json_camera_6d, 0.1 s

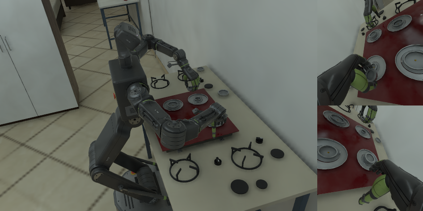R 298 121 1362, 10 81 58, 29 -58 76, 90, tips 15 -11 123, 21 92 125, 4 96 125, -13 93 121, -28 96 107. L 205 -112 1671, 11 82 56, -62 -38 69, 40, tips 15 -19 124, 21 -74 126, 4 -74 125, -12 -68 121, -28 -70 109. Base. Camera 983, -11 -82 -56
{"right": {"position": [0.298, 0.121, 1.362], "rotation": [-0.951, -0.092, 0.295, 0.292, -0.583, 0.758], "gripper": 0.090, "thumb": [0.015, -0.011, 0.123], "index": [0.021, 0.092, 0.125], "middle": [0.004, 0.096, 0.125], "ring": [-0.013, 0.093, 0.121], "little": [-0.028, 0.096, 0.107]}, "left": {"position": [0.205, -0.112, 1.671], "rotation": [-0.778, 0.425, -0.463, -0.618, -0.383, 0.687], "gripper": 0.040, "thumb": [0.015, -0.019, 0.124], "index": [0.021, -0.074, 0.126], "middle": [0.004, -0.074, 0.125], "ring": [-0.012, -0.068, 0.121], "little": [-0.028, -0.070, 0.109]}, "base": [0.000, 0.000, 0.000]}

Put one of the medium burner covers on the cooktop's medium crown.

{"right": {"position": [0.349, 0.131, 1.340], "rotation": [-0.873, -0.198, 0.446, 0.475, -0.552, 0.685], "gripper": 0.078, "thumb": [0.015, -0.001, 0.124], "index": [0.021, 0.090, 0.125], "middle": [0.004, 0.093, 0.125], "ring": [-0.013, 0.091, 0.121], "little": [-0.028, 0.093, 0.108]}, "left": {"position": [0.234, -0.096, 1.643], "rotation": [-0.777, 0.431, -0.459, -0.617, -0.377, 0.691], "gripper": 0.024, "thumb": [0.015, -0.030, 0.122], "index": [0.020, -0.066, 0.125], "middle": [0.004, -0.069, 0.125], "ring": [-0.012, -0.068, 0.121], "little": [-0.027, -0.070, 0.109]}, "base": [0.000, 0.000, 0.000]}
